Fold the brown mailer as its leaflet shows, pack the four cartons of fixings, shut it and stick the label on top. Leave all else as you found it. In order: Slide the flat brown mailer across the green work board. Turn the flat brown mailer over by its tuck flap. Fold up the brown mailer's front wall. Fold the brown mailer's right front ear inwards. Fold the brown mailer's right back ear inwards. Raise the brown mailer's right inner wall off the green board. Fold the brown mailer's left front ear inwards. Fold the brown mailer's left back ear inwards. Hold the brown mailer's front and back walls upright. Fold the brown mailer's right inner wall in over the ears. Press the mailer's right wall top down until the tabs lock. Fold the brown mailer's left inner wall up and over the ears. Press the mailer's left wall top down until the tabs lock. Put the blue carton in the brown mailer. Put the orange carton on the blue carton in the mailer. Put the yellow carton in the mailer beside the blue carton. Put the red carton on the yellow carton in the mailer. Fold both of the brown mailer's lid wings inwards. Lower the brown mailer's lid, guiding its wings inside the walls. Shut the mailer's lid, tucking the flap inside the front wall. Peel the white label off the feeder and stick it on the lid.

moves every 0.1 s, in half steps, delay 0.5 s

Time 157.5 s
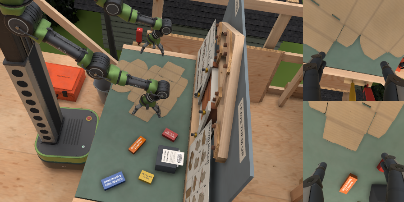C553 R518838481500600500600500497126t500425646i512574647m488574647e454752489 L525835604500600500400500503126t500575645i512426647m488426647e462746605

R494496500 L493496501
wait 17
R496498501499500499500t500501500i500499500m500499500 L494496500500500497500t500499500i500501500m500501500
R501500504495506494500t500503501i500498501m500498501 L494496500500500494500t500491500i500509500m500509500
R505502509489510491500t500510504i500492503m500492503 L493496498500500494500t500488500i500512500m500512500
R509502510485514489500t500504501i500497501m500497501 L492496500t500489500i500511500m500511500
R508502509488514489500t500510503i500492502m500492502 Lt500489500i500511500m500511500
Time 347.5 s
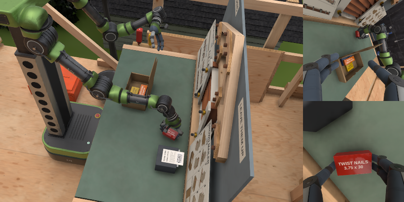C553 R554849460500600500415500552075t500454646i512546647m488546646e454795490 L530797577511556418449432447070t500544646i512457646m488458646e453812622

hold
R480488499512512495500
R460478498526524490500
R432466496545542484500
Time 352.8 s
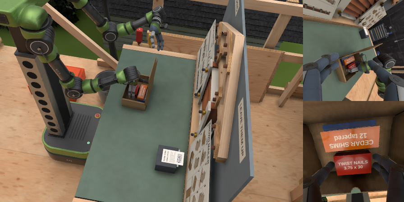C553 R498851535500600500479500402093t500444646i512554647m488555647e412822509 L530797577511555418449432447070t500544646i512457646m488458646e453812622

hold
R497474500 L507498478506510495500
R497442497501500499500 L515498457510520491500
R495402486507498496500 L515498460510518491500
R492374470516494494500t500504500i500497500m500496500 L507500475506510495500
R486360448531490486500t500511500i500489500m500488500
R483362427542488478500t500511500
R488370406553488469500t500502500i500499500m500498500
R499382391559486464500t500506500i500496500m500495500
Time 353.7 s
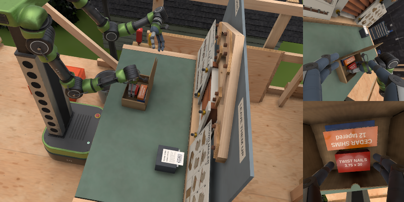C553 R497843535500600501479501402093t500444646i512554647m488555647e414821509 L532797572507559419442437449070t500544646i512457646m488458646e458808620

R521398379559484458500t500501500i500500499m500499500
R542412373555482453500t500505500i500496500m500495500
R565430372551484449500t500501500i500498500m500498500
R576444375544486447500t500503500i500498500m500498500 L499498501
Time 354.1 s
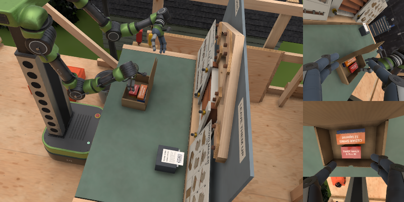C553 R496820524511597523487525404075t500454646i512545647m488545647e417820503 L532797571506559420441438449070t500544646i512457646m488458646e459808620

R571460396534488454500t500499500m500500499
R557474422523490463500t500499500m500501500
R534486457513494478500t500499500m500501500
hold
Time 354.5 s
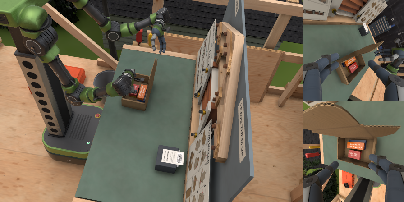C553 R501804506529580552504553415071t500456646i512544647m488543647e422817490 L532797571506559420441438449070t500544646i512457646m488458646e459808620

hold
hold
hold
hold
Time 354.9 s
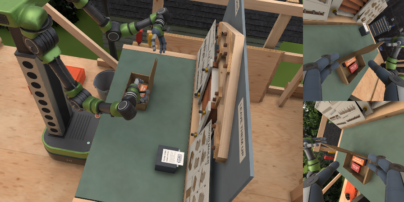C553 R513798489542559569526565429070t500456646i512543647m488543646e428812480 L532797571506559420441438449070t500544646i512457646m488458646e459808620

hold
hold
hold
hold
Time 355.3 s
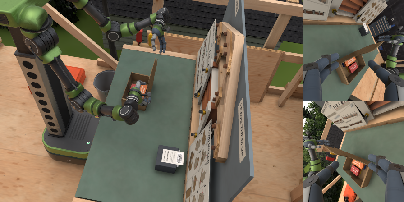C553 R514797488543557570528565430070t500456646i512543647m488543647e428812480 L532797571506559420441438449070t500544646i512457646m488458646e459808620

R504524531496492498500 L492524473
R508550557490486498500 L484550447
R510562571 L481564431
R511554563496494501500 L483556440500500503500
R505532541505504514500 L488534463502494514500
R497514521510510529500 L489512485503488530500
R490500507515516538500 L487500498501484540500
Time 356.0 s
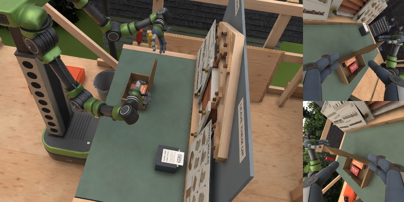C553 R515801492541558570531564429070t500456646i512543647m488543647e429812482 L531801567506559420441438449070t500544646i512457646m488458646e457809618

R487496504518518538500 L486496502498482542500
R486496505522520534500 L483496502494480541500
R484496506527520530500m500499500 L484496501488480538500
R484496509530520524500m500498500 L483498499484480533500
